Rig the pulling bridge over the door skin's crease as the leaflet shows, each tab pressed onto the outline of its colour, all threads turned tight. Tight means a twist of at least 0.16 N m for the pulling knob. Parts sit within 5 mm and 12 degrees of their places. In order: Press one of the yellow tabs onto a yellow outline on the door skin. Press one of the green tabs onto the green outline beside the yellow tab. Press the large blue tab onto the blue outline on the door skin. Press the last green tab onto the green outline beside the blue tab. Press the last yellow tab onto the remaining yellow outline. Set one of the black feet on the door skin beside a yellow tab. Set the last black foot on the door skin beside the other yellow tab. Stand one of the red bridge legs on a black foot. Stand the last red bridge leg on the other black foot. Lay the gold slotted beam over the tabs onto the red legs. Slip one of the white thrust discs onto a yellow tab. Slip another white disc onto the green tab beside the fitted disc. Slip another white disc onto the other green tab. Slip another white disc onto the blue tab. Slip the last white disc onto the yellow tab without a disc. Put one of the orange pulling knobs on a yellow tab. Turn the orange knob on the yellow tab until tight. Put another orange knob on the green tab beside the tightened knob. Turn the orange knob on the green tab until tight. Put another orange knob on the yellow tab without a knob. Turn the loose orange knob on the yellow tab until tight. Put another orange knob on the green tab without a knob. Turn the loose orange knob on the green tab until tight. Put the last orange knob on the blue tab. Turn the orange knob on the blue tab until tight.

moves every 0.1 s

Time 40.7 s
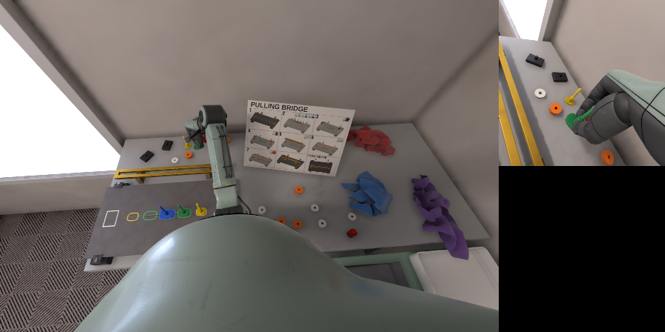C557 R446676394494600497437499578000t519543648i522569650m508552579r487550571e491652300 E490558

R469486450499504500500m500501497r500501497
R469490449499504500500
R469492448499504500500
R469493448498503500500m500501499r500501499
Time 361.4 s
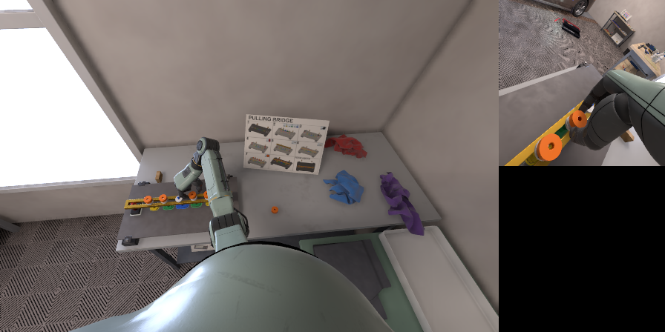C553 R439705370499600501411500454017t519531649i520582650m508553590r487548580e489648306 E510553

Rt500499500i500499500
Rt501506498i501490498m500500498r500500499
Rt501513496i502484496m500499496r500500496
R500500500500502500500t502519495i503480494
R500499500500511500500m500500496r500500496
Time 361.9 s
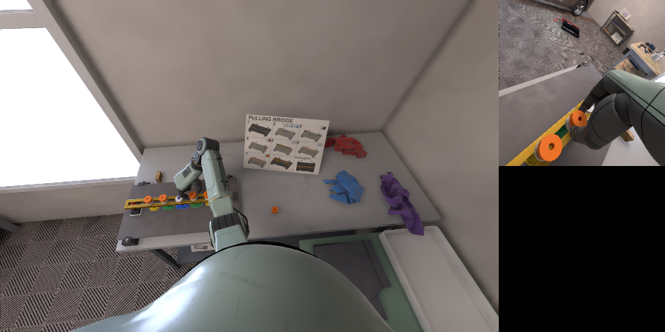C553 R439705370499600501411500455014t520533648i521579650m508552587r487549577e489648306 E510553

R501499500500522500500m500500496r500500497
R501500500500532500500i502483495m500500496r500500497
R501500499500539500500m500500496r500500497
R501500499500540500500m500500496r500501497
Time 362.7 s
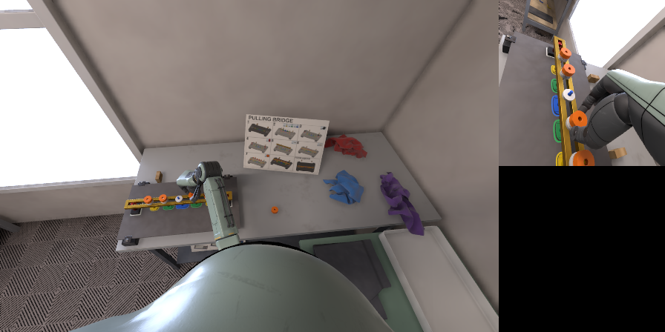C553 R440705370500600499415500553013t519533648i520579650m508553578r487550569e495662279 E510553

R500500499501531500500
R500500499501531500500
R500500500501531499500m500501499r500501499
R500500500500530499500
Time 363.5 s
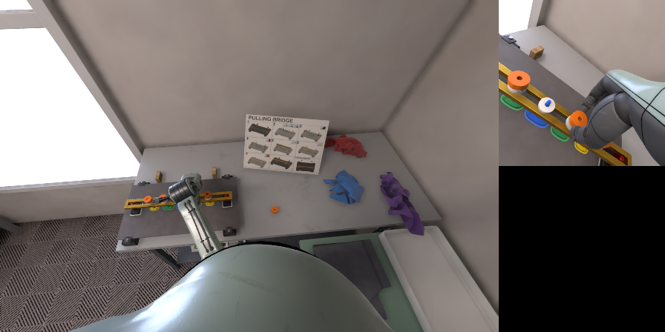C553 R440705370499600500493500600014t519533648i520579650m508554575r487551567e492665269 E510553

R499500500500532499500
R499500500500533499500
R499500500499535499500
R499500500499537499500
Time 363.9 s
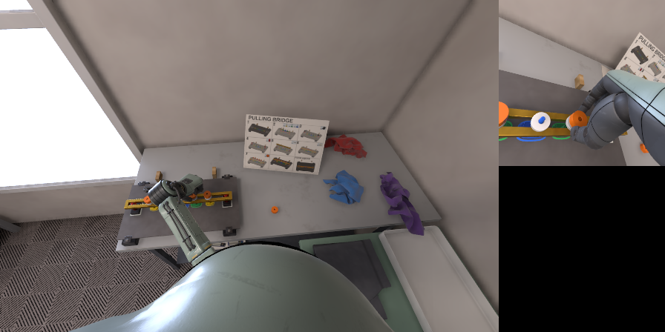C553 R440705370499600501537500593014t519533648i520579650m508554575r487551567e485662274 E510553

R499500500499539499500
R499500500499540499500
R499500500499540499500t504515496i502485496
R499500500499534499500t502506499i501494499
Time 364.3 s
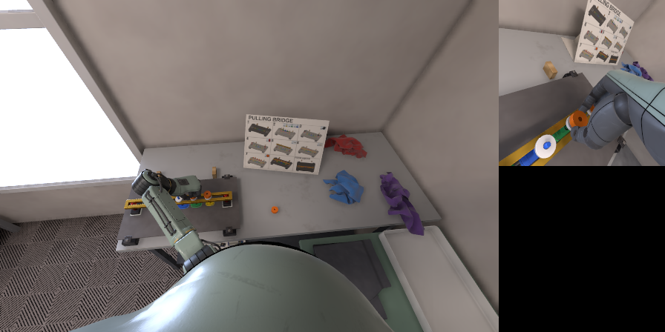C553 R440705370499600502587500549014t518533648i520579650m508554575r487551567e472654286 E510553

R499499500498526499500t500499500i500501500
R500499500498515499500
R500500500499505499500t500499500
R500500500499501500500i500500499
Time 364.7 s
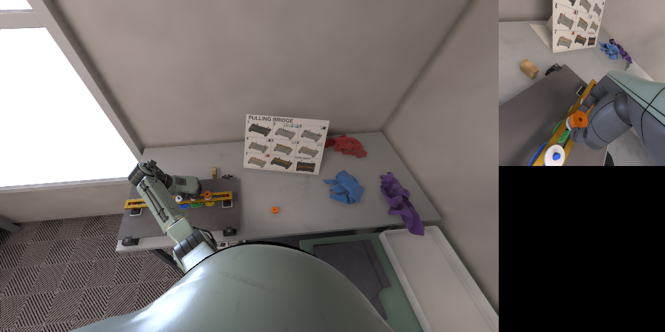C553 R440705370500600501597500525017t518531648i520581650m508554575r487551567e467649292 E510553

Rt501498500i500502500
Rt501497500i500503500
Ri499503500
R500500500500491500500m500499504r500499504
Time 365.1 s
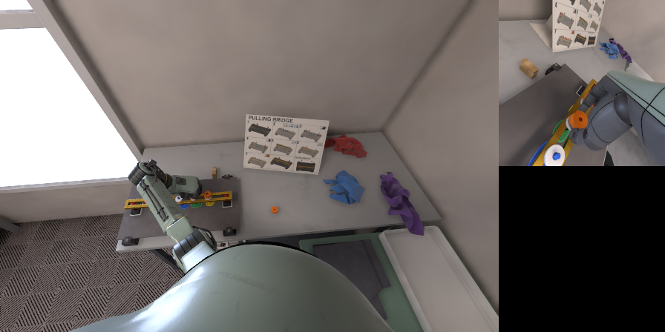C553 R440705370500600500597500525021t519529648i520583650m508554575r487551567e467649293 E510553

R500500500500480500500m500498508r500498506
R501500499500470500500t501499500m500498509r500499506
R501499499501462500500m500499509r500499507
R501500499501459500500m500500503r500499506
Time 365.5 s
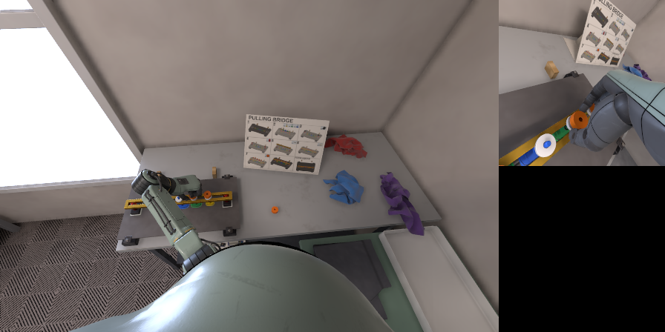C553 R440705370500600500582500557021t519528648i520585649m508552584r487550573e475657283 E510553

R501500500501461500500m500500503r500499505
R500500500501463500500m500500503r500499503
R500501500500464501500
R500501500500466501500m500501502r500500501
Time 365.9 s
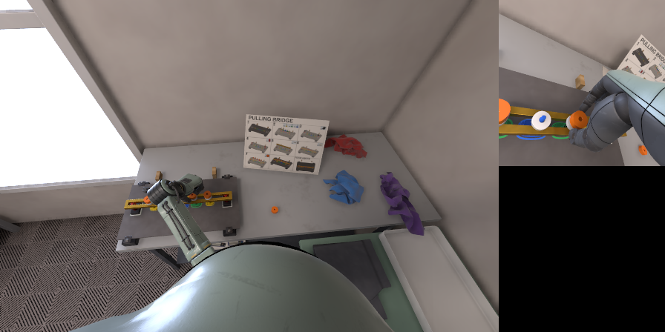C553 R440705370501600500529500596022t520528648i520585649m508552589r487548579e487663273 E510553

R500500500501467501500
R501500500501468501500i500500501
R501500501500469501500
R500500501500470501500
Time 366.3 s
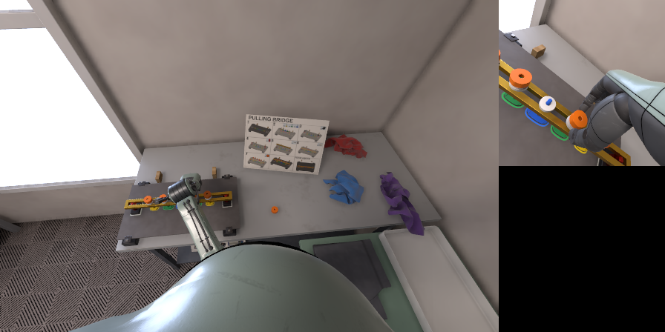C553 R440705370501600500479500598022t520527648i520585650m508552589r487548580e493665269 E510553

R499500501500470501500
R500500500500470501500
R500500500500470501500
R500499501500470501500
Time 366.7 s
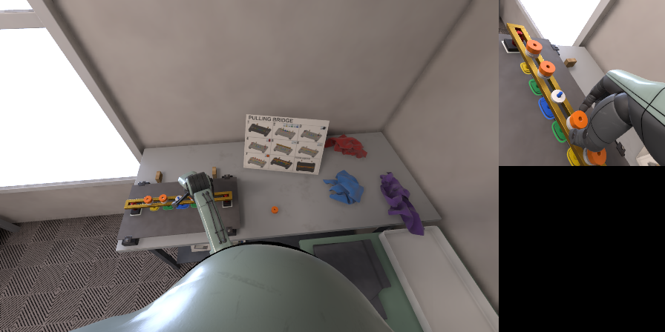C553 R440705370500600501437499578022t520527648i520585650m508552590r487548580e496664272 E510553

R500500501499471500500
R500500500499469500500
R500500500499467500500
R500500501499466500500
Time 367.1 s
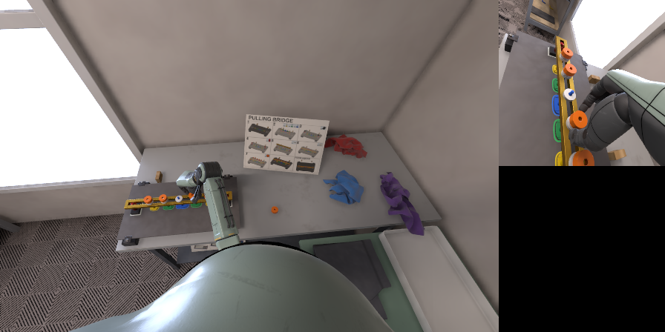C553 R440705370501600501408500540022t520527648i520585650m508552590r487548580e495661281 E510553

R500500501499463500500
R500500500499461500500
R499499500499461500500t500501500i500498499
R500499500499467500500t500502500i500495499
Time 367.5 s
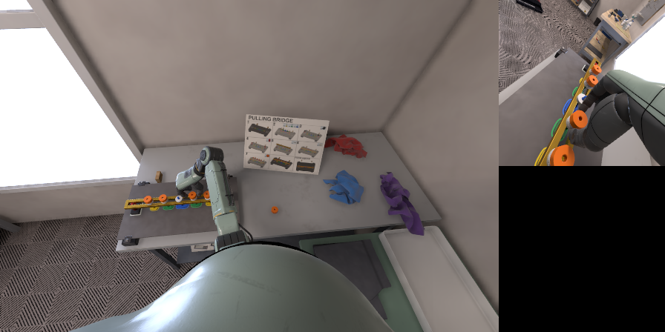C553 R439705370500600501402500482022t520528648i520585650m508552590r487548580e492654297 E510553

R500499500499476500500t500506499i501492498m500500497r500500497
R500499499499487500500t500501500i500497500m499500500r499500500
Rt500503501i500502501r500500501
Rt500501500i500499500r500500501
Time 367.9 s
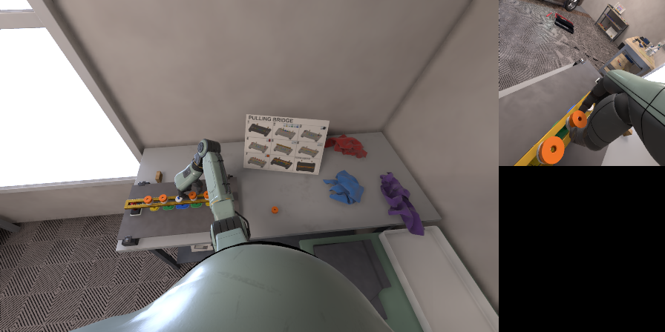C553 R440705370499600501408500460017t520530648i520581650m508552589r486548579e490649304 E510553

Rt500509498i501490498m500500498r500500498
Rt501516496i502482496m501500496r500500496
R500500501500502500500t502518495i503482495
R500500501500511500500m500500496r500500496
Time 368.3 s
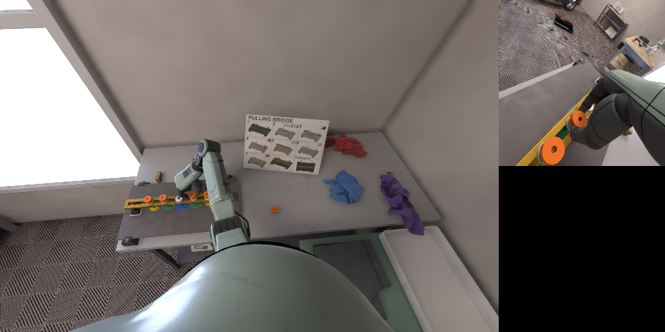C553 R439705370500600500408500461014t519533648i520579650m508552586r486548577e490649304 E510553

R500500500500522500500t502518496i503483495m500500496r500500497
R501500500500531500500m500500496r500500497
R501500500500537500500t502518495m500500496r500501497
R500500500500539500500
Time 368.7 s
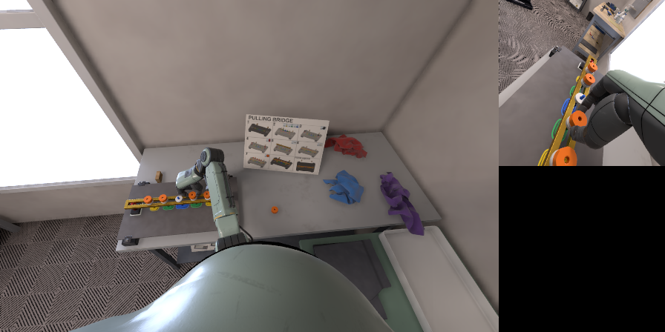C553 R440705370500600500400500505013t519533648i521579650m508552581r486549572e493657292 E510553

R500501500501537500500m500500496r500501497
R500500500501535500500
R500500499501534500500m500501497r500501497
R500501500501532500500
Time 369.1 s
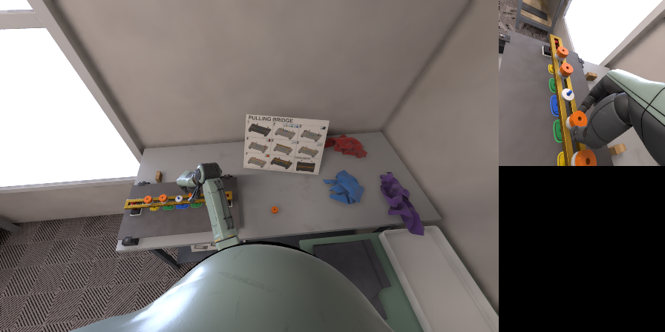C553 R440705370500600500418500557013t519533648i521578650m508553577r486550569e495663277 E510553

R500500500500531500500
R500500499500530500500m500501499r500501499
R500500500501529500500
R500500500501530499500
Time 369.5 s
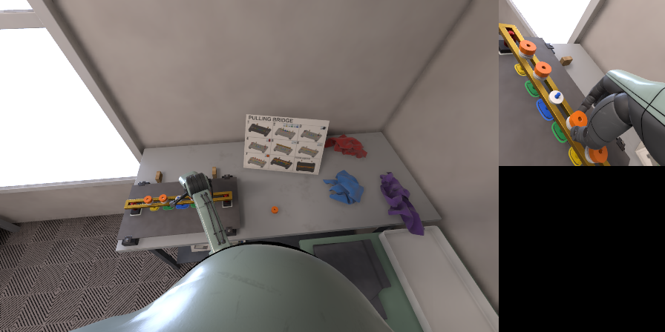C553 R440705370499600500453500588014t519533648i521578650m508554575r486551568e495665270 E510553

R500500499500530499500
R500500499500530500500t504518495
R500500500500531500500
R500500500500531500500
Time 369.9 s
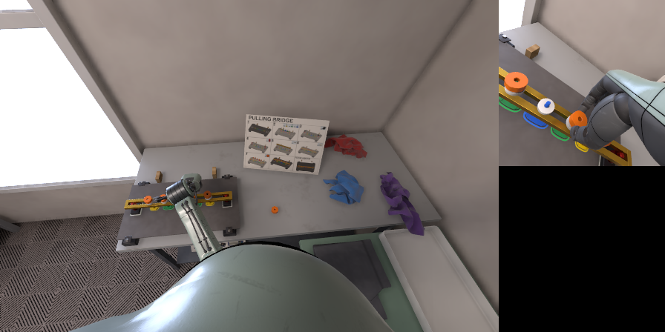C553 R440705370499600501499499600014t519533648i521578650m508554575r486551567e492664269 E510553

R499500500500531499500
R499500500499533499500
R499501500499536500500
R499501500499538500500
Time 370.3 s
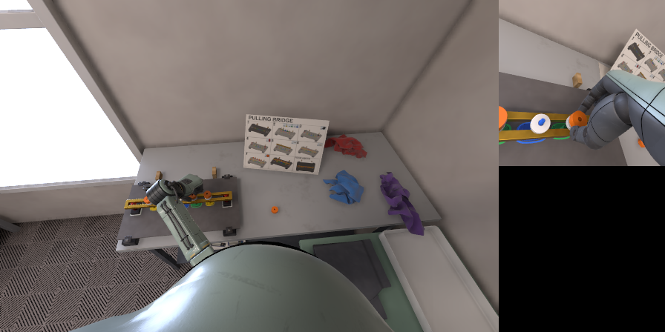C553 R440705370499600501548500588014t519533648i521578650m508554575r486551567e484661275 E510553

R499500500499540499500
R499500500499541499500
R499500500499539500500t503512497i501489497
R499500500498531500500t501503500i500497500
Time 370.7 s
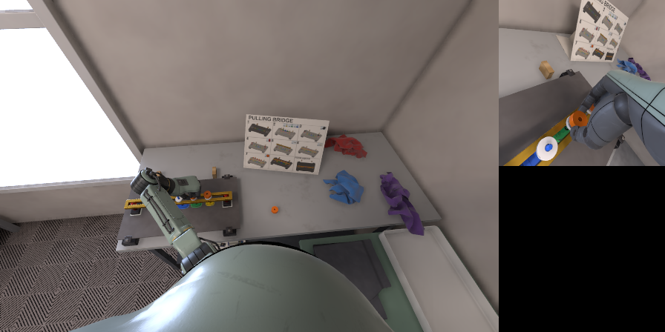C553 R440706370499600502590500544014t519533648i521579650m508554575r486551567e471653287 E510553

R500500500498522500500t500499500i500501500
R500500500499511500500
Rt501499500
Ri500501500
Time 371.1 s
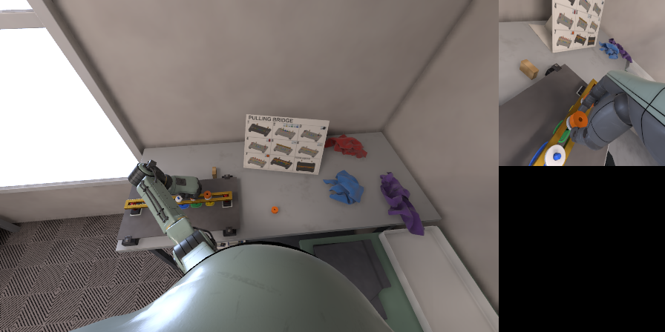C553 R440705370500600501597500525017t519531648i521581650m508554575r486551567e467649292 E510553

R500500500499500500500t501497500i500503500
Ri500503500
Rm500500501r500500501
R500500500500497500500i499501500m500499506r500498506
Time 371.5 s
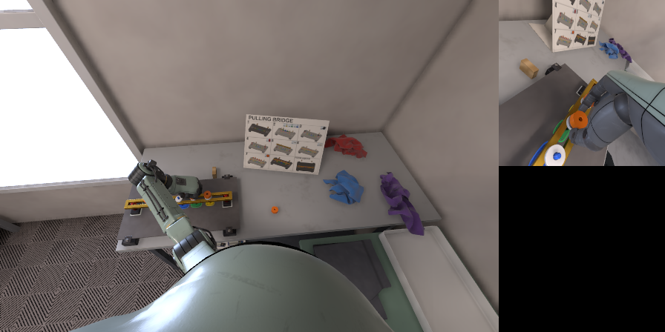C553 R440706370500600501597500525021t519528648i521584650m508554575r486551568e467649293 E510553

R500500500500488500500t500499500i499501500m500499507r500499506
R501500499500477500500m500500507r500499506
R501500499500467500500m500500507r500499506
R501500500500461500500m500499506r500499505
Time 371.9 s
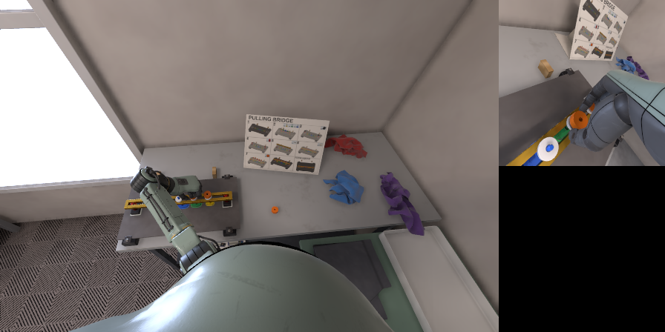C553 R440706370500600500584500555022t519528648i520585650m508553584r486549575e473655285 E510553

R501500500501460500500m500499505r500499504
R501500500501461500500
R500501500501462501500
R500501500500465501500r500500501
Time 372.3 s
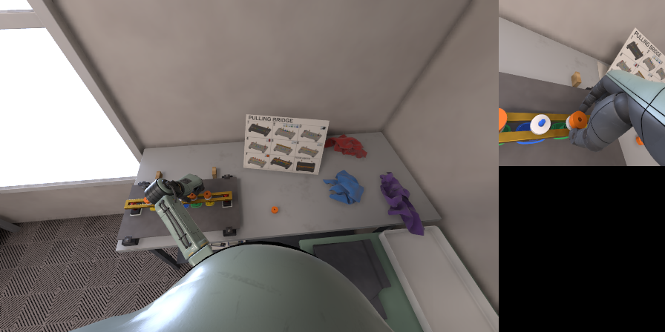C553 R440706370500600500537500593022t519528648i520585650m508552589r486548579e485662274 E510553

R500500500500467501500
R500500501501467501500
R500500500501469501500
R500500500500471501500
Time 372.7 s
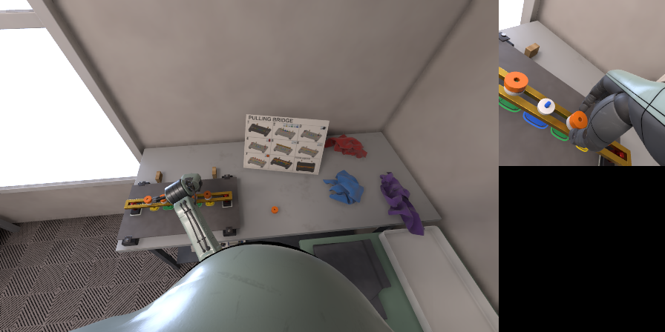C553 R440706370501600500493500600022t519528648i520585650m508552589r486549580e493665269 E510553

R500500500500471501500
R500500501500471501500
R500500501500471501500
R500500501500471501500
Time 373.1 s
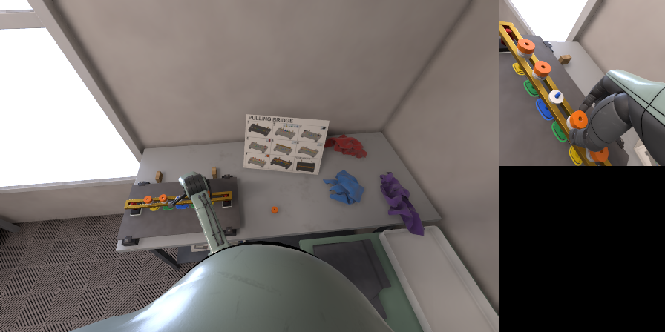C553 R440706370501600500450500587022t519528648i520585650m508552589r486549580e495665270 E510553

R500500501500470501500
R500500500499469500500
R500499500499469500500
R500500500499467500500
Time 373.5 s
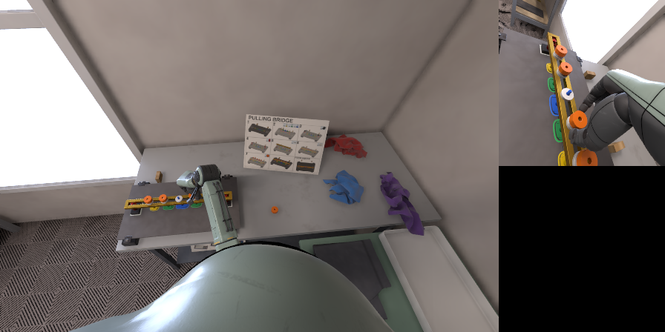C553 R440706370500600501413500549022t519528648i520585650m508552589r486549580e495662279 E510553

R500500501499464500500
R499500501499463500500
R499499500499468500500t500501500i500499500
R500499500499475500500t500505499i500495499m500500499r500500499
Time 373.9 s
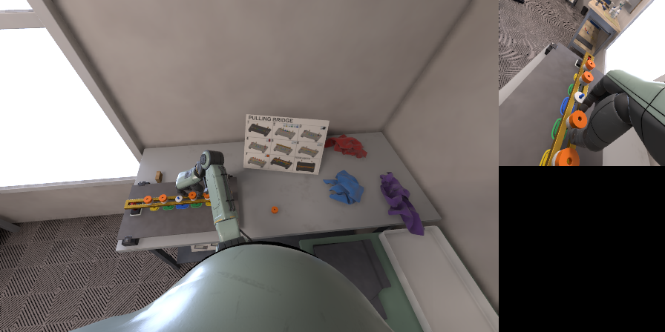C553 R439706370500600502400500503022t519528648i520585650m508552589r486549580e493656293 E510553

R501499500499485500500t500501500i500498500m499500501r501500500
Rt500503500i500496500r501500500
Rt500502501
Ri500496500r499500500
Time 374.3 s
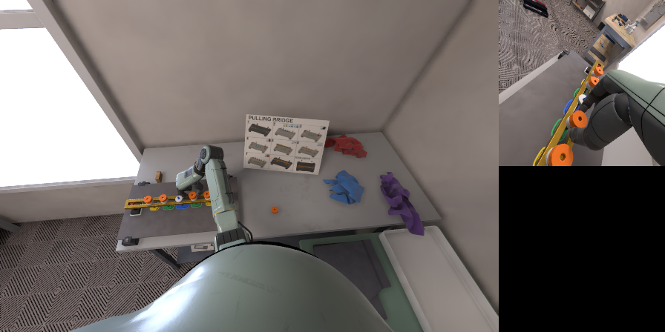C553 R440705370500600501401500485017t519531648i520582650m508552589r487549580e492654297 E510553

Rt500503500i500501500
Rt501504499i501495499m500501500
Rt501513497i502486497m500500497r500500497
Rt502520494i503478494m501500496r500500496
R500500500500507500500t502521494i503478493m500500496
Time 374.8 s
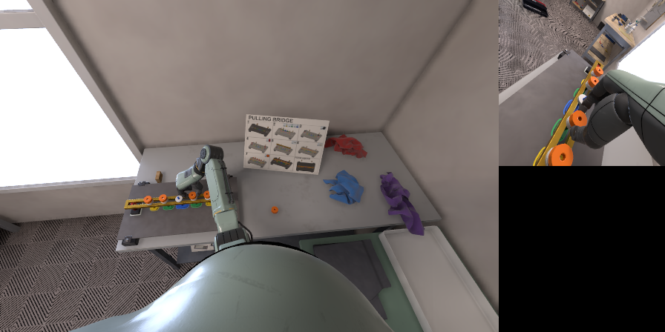C553 R440706370500600501401500487013t520533648i521579650m508552586r486549576e492654297 E510553

R500500500500517500500t502522494i503478493m500500496r500500497
R500500499500527500500m500500496r500500497
R500500499500534500500m500500496r500500497
R500500500500536500500m500500496r500501497
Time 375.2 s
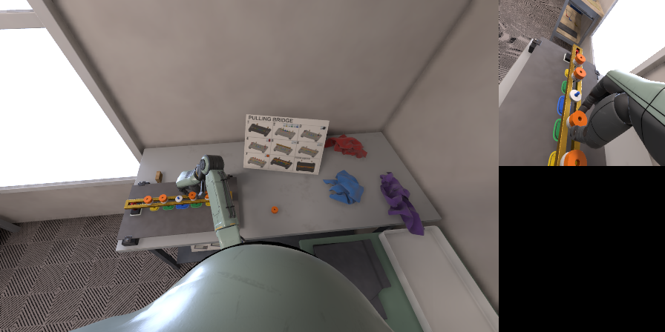C553 R440706370500600500405500530013t519533648i520579650m508552582r486549573e494659287 E510553

R500500500500535500500m500500496r500501497
R500500499501533500500
R500500499501532500500m500501497r500501497
R500500500501531500500
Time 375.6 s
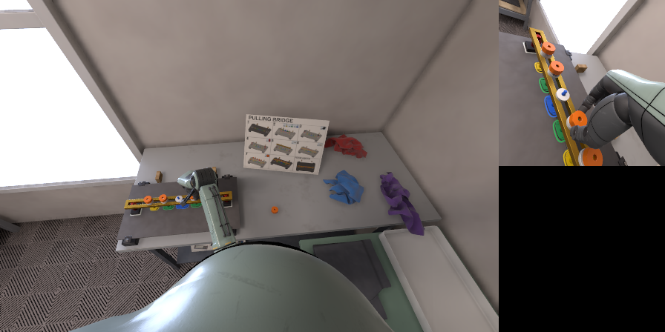C553 R440706370500600500432500573014t519533648i520579650m508553577r486550569e496664274 E510553

R500500500501530500500
R500500500501530500500m500501499r500502498
R500500500501530500500
R499500500500530500500
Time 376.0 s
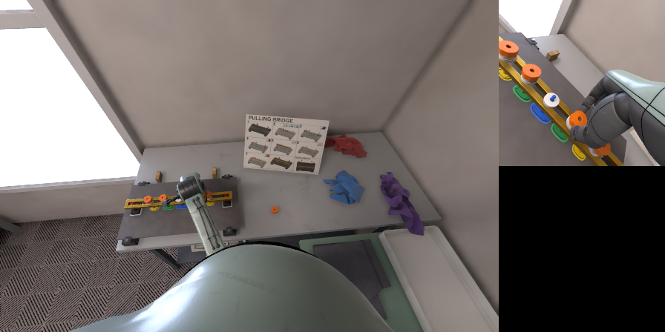C553 R440706370499600500472500596014t519533648i520579650m508554576r486552567e495665269 E510553

R499500500500530499500
R500500500500530499500
R500500500500531500500
R499500500500531500500
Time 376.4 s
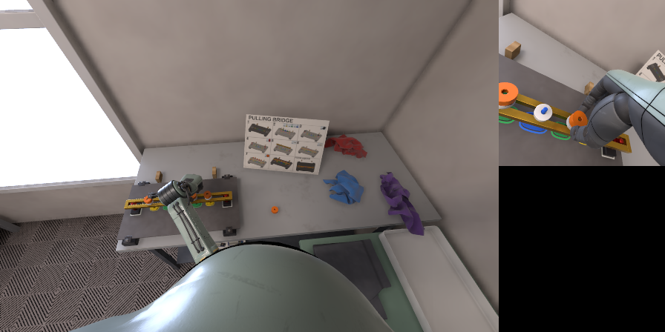C553 R440706370499600501519500598014t519533648i520579650m508554576r486552567e490664270 E510553

R499500500500528499500
R500500500499525499500
R500500500499525499500t505523493
R500500500499525499500
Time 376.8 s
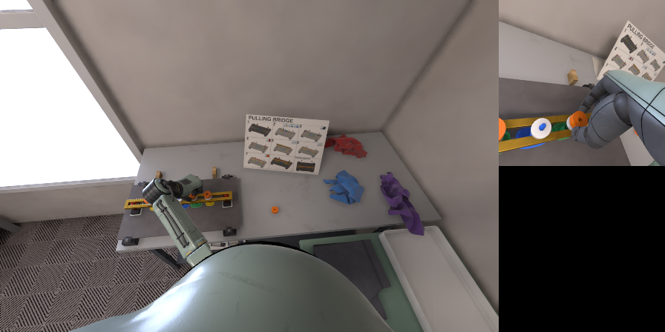C553 R440706370499600501556500583014t516533648i521579650m508554576r486552567e483661276 E510553

R500500500499525500500
R500500500500525500500
R500500499500525499500t509523494
R500500499499522499500
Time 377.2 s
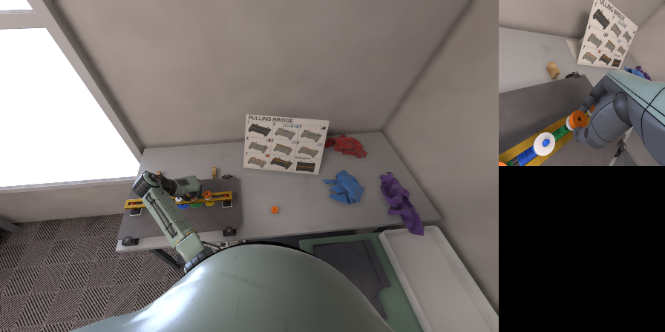C553 R440706370500600501583499556013t514534648i521578650m508554576r486552567e475656283 E510553

R499500501499512500500t512523494i503480494
hold
hold
R500500501500507500500t514523494
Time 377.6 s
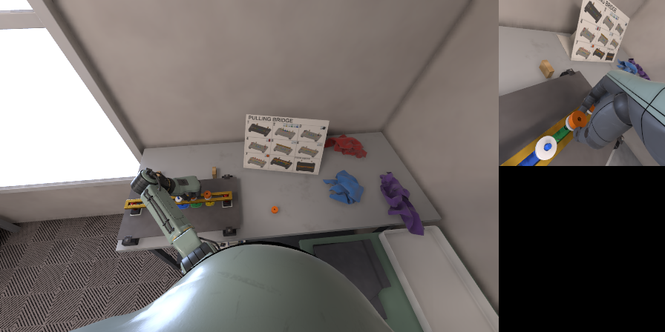C553 R440706370500600501587500550013t513534648i521578650m508554576r486552567e472655286 E510553

R500500501500514500500
R499500501499517500500
R499500501499516500500t515523493i502481494
R500500501500510500500
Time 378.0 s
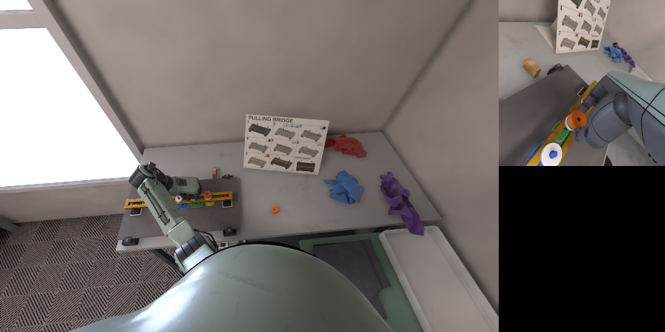C553 R440706369501600501596499529013t513534648i521578650m508554576r486552567e468650291 E510553

hold
Rt516523493
hold
Rt513518495i502486496
Rt504506499i500495499
R499500502t499500500i500501500
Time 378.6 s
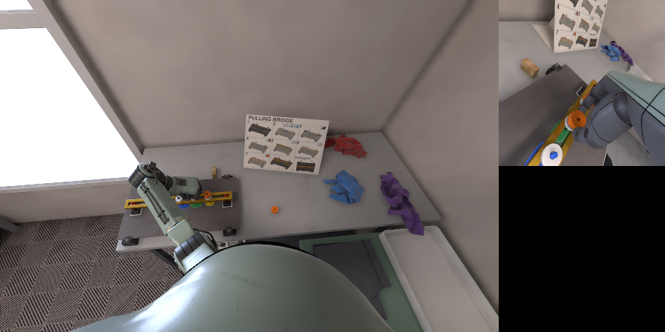C553 R440706369501600501596499528014t514533648i521578650m508554576r486552567e468650291 E510553

Rt500499500
Ri500501500
Rt502499500
Rt502498500i500502500
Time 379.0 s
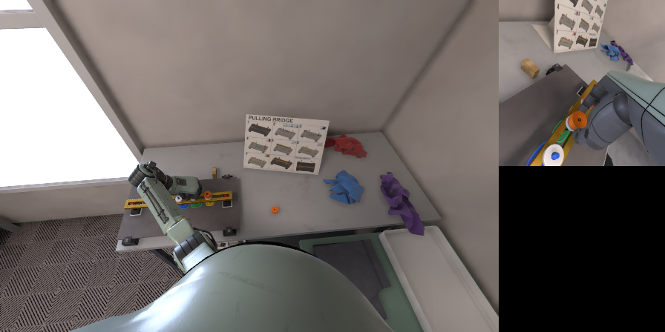C553 R440706370500600501596499527017t513531648i521580650m508554576r486552567e468650292 E510553

Rt503494500i499506500m500499504r500498503
Rt505495500i499507500m500500507r500499506
Rt504497500i499504500m500500507r500499506
Rm500500507r500499507
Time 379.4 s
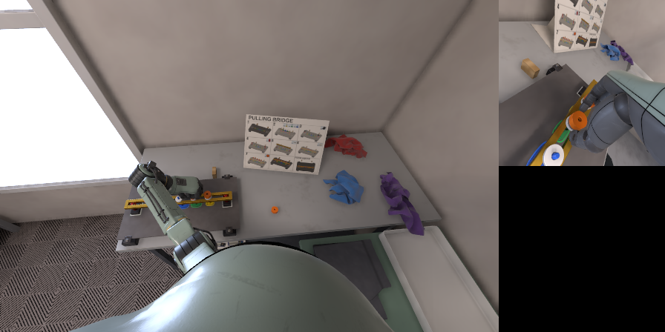C553 R440706370500600501596500527025t518526648i520587650m508554583r486551573e468650292 E510553

Rt502501500i500499500m500498505r500499506
Rm500499505r500498505
Rr500499503
R500498500500499501500m500500502
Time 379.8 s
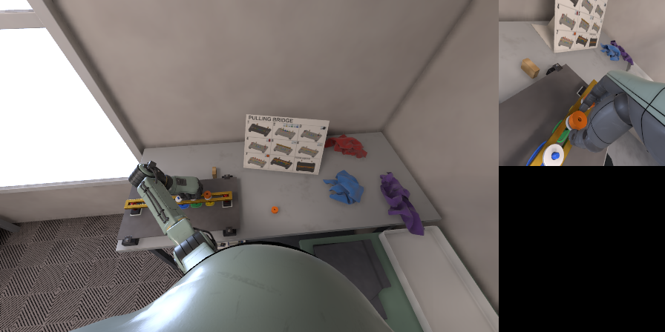C553 R440706370500600500596500528023t519527648i520586650m508552588r486549579e468650292 E510553

R500494500500496500500t500500501
R501491500500492500500t500497501i500502500m500500501
R501487500500488500500t500496500i500504500
R501484500500486500500
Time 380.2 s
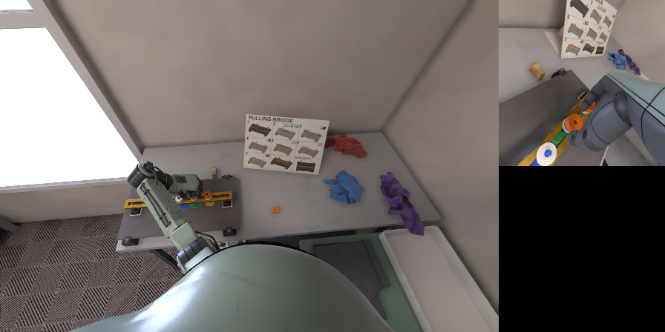C553 R440701370500600500591500541028t519524649i520589650m508552589r486549579e470652289 E510553

R501482499500490500500
R504481500500495500500
R513483500500494500500
R525486499500491500500
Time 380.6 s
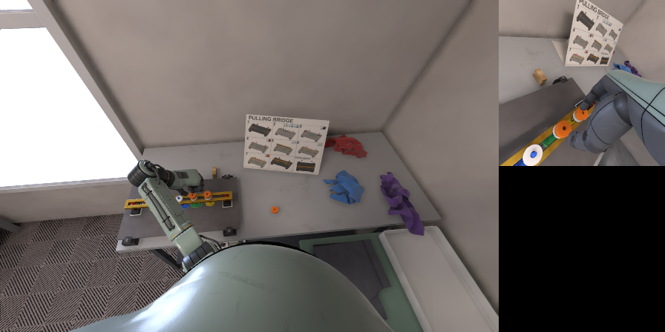C553 R445693369500600500585500552029t519523648i520590650m508552589r486549579e474655286 E510553

R540494498500487500500
R551503497500483500500
R556510496500481500500
R557514497501480500500
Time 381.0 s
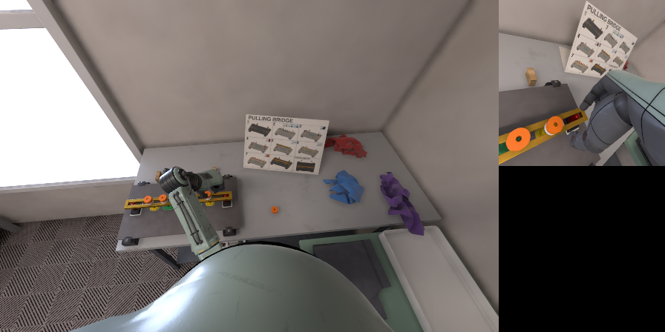C553 R466695368499600500568501573029t519523648i520590650m508552589r486549579e489663275 E510553

R557517497501480499500
R556518497501481499500
R553518497501482500500
R551518497501482500500
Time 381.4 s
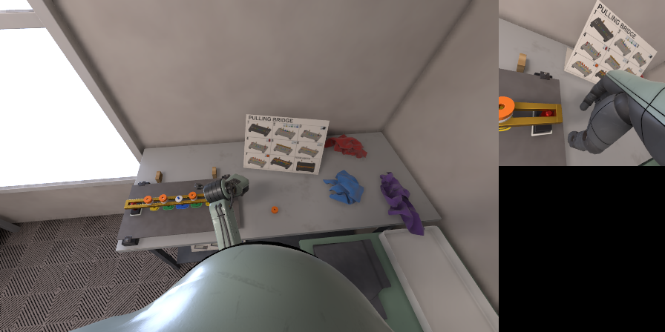C553 R491702367499600500544501590029t519523648i520590650m508552589r486549579e502667259 E510553

R548518497501483500500
R545517498501485500500
R543516498501485499500
R542516498501485499500
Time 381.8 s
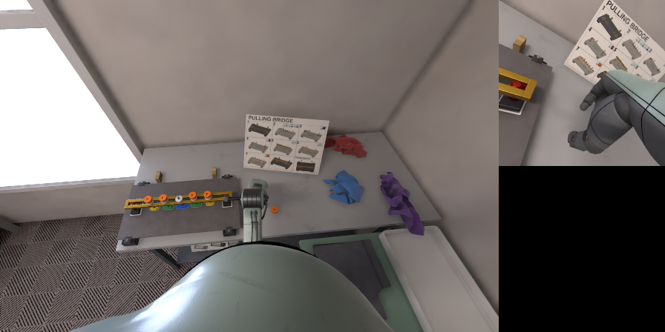C553 R511710366500600500520500598029t519523648i520590650m508552589r486549579e506667251 E510553

R542516498500486500500
R541516498500487500500
R538514499501487499500
R533513498500488499500
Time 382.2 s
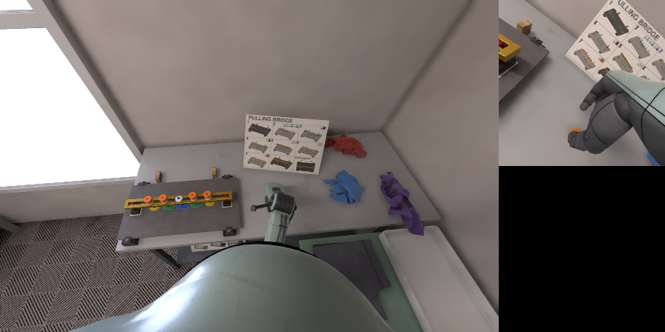C553 R527716365499600500501500600029t519523648i520590650m508552589r486549579e507667252 E510553

R525509499500491499500
R517506499500495499500
R509503499500497500500
R503501500500499500500
